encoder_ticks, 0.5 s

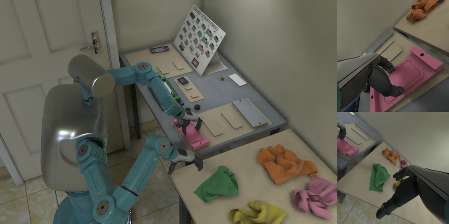R joints 140 84 -92 123 87 -86 39, 474 -370 194, 0 0 -100, 100 0 0, 96, tips 15 -12 123, 21 106 124, 4 106 125. L joints 109 6 -94 86 56 -89 94, 607 -15 32, 0 0 -100, -97 -23 0, 55, tips 15 -12 124, 21 -81 125, 4 -83 125. Torso joints 154. Base. Camera 235 -1215 1318, 15 72 -68, 97 -23 -2
3642,3002,1005,3442,3040,1067,2489,96,15,-12,123,21,106,124,4,106,125,3285,2119,979,3026,2681,1040,3122,55,15,-12,124,21,-81,125,4,-83,125,154,0,0,2048

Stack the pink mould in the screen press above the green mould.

3643,3002,1005,3443,3041,1067,2489,96,15,-12,123,21,106,124,4,106,125,3302,2119,999,3024,2701,1024,3105,40,16,-27,122,21,-70,124,4,-76,124,154,0,0,2048
